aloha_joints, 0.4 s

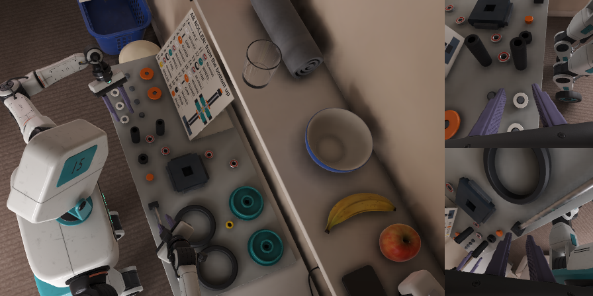R joints 114 55 -125 137 -78 32 122, 306 -53 133, 0 63 -78, -79 -48 -38, 28. L joints -38 59 44 105 -76 91 -79, 306 419 71, 17 -59 -79, -96 -28 0, 52. Torso joints 348. Base. Camera 186 -373 1586, 26 32 -91, 92 -38 13
[-0.669, 1.024, 0.770, 1.824, -1.318, 1.581, -1.384, 0.41, 1.990, 0.959, -2.188, 2.394, -1.363, 0.565, 2.121, 0.22, 0.348, 0.000, 0.000, 0.000]

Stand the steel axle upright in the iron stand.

[-0.669, 1.024, 0.767, 1.824, -1.319, 1.579, -1.385, 0.41, 1.798, 1.083, -2.181, 2.388, -1.422, 0.498, 2.481, 0.22, 0.349, 0.000, 0.000, 0.000]
